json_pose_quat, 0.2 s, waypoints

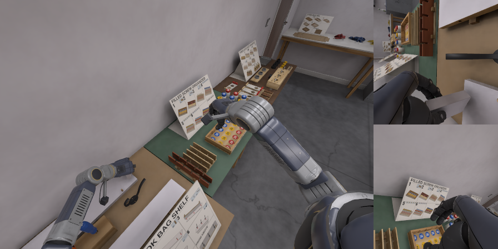R 520 -212 1284, 25 0 -97, 97 0 25, 40, tips 15 20 125, 24 74 125, 7 74 125, -10 40 66, -22 39 60. L 572 207 973, 58 22 -78, -17 97 14, 15, tips 16 -32 125, 24 -63 125, 8 -61 124, -10 -43 55, -22 -42 51. Base. Camera 114 -16 1707, 69 -14 -71, -20 -98 0
{"right": {"position": [0.520, -0.212, 1.284], "rotation": [0.091, 0.701, 0.702, 0.090], "gripper": 0.040, "thumb": [0.015, 0.020, 0.125], "index": [0.024, 0.074, 0.125], "middle": [0.007, 0.074, 0.125], "ring": [-0.010, 0.040, 0.066], "little": [-0.022, 0.039, 0.060]}, "left": {"position": [0.572, 0.207, 0.973], "rotation": [0.314, -0.059, 0.943, 0.096], "gripper": 0.015, "thumb": [0.016, -0.032, 0.125], "index": [0.024, -0.063, 0.125], "middle": [0.008, -0.061, 0.124], "ring": [-0.010, -0.043, 0.055], "little": [-0.022, -0.042, 0.051]}, "base": [0.000, 0.000, 0.000]}

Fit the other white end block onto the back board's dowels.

{"right": {"thumb": [0.015, 0.020, 0.124], "middle": [0.007, 0.075, 0.125], "little": [-0.021, 0.039, 0.060]}, "left": {"position": [0.571, 0.208, 0.967], "rotation": [0.313, -0.059, 0.943, 0.096], "gripper": 0.000, "thumb": [0.021, -0.070, 0.106], "index": [0.021, -0.046, 0.119], "middle": [0.005, -0.040, 0.113], "little": [-0.021, -0.041, 0.052]}}
